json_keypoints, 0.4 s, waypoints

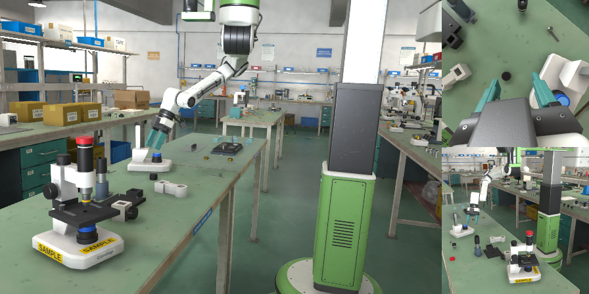R 684 -58 139, 27 35 -90, 79 -61 0, 64. Base. Camera 41 1289 422, 25 -95 -19, -96 -26 5
{"arm": {"points": [651.4, -99.9, 246.5, 650.5, -32.4, 138.7, 717.3, -84.0, 138.9]}, "base": [0.0, 0.0, 0.000]}

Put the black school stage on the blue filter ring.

{"arm": {"points": [630.3, 30.9, 217.6, 606.7, 103.1, 115.5, 688.0, 80.2, 115.5]}, "base": [0.3, -0.1, 0.000]}
